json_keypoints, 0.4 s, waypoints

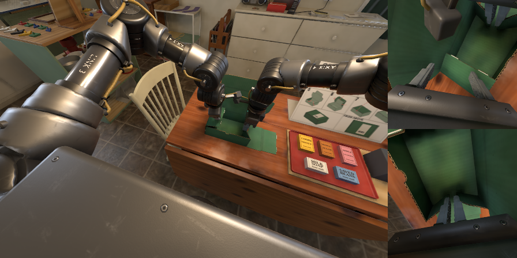R 556 -84 810, 0 0 -100, 100 -3 0, 9. L 569 64 869, 53 -13 -84, -84 -20 -51, 80. Base. Head 20 55. Camera 115 25 1319, 55 20 -81, 34 -94 0
{"right": {"points": [555.5, -84.2, 929.7, 541.7, -83.9, 809.6, 570.4, -84.7, 809.7]}, "left": {"points": [504.9, 78.9, 969.3, 527.0, 53.9, 843.7, 611.0, 73.8, 894.4]}, "base": [0.0, 0.0, 0.000], "head": [0.351, 0.952]}

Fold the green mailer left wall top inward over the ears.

{"right": {"points": [556.7, -85.1, 917.8, 541.9, -85.3, 797.8, 571.3, -86.0, 797.8]}, "left": {"points": [507.7, 89.5, 939.7, 528.8, 62.6, 814.1, 613.9, 82.8, 864.6]}, "base": [0.0, 0.0, -0.001]}
